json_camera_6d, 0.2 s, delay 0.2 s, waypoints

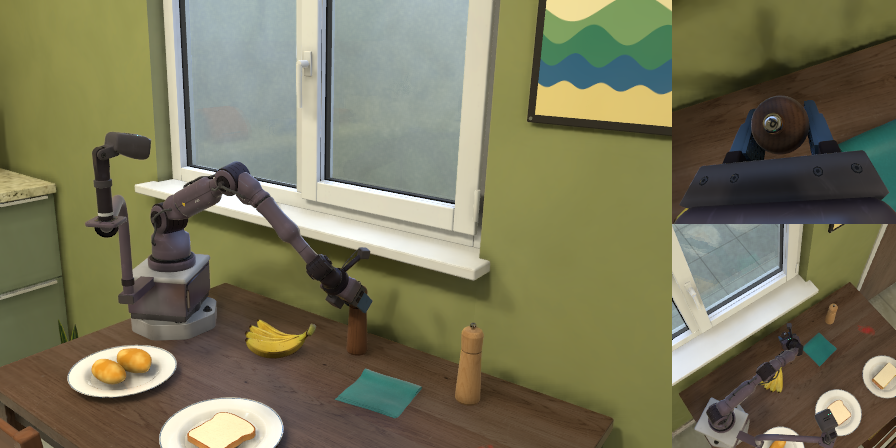R 55 197 1656, 52 52 68, 69 22 -69, 45. Camera 802, 2 -96 -28
{"arm": {"position": [0.055, 0.197, 1.656], "rotation": [0.506, -0.827, 0.245, 0.687, 0.215, -0.694], "gripper": 0.045}}

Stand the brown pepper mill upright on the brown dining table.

{"arm": {"position": [0.055, 0.206, 1.659], "rotation": [0.506, -0.827, 0.245, 0.687, 0.215, -0.694], "gripper": 0.036}}
